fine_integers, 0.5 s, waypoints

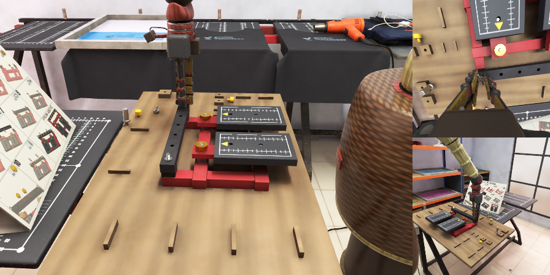R 609 -83 100, 0 0 -100, -6 100 0, 17. Camera 370 729 461, 18 -85 -50, -98 -21 -1
60885,-8271,9971,899,-31381,-59,1659

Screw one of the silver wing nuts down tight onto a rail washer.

60971,-8112,9938,905,-31385,-65,4923
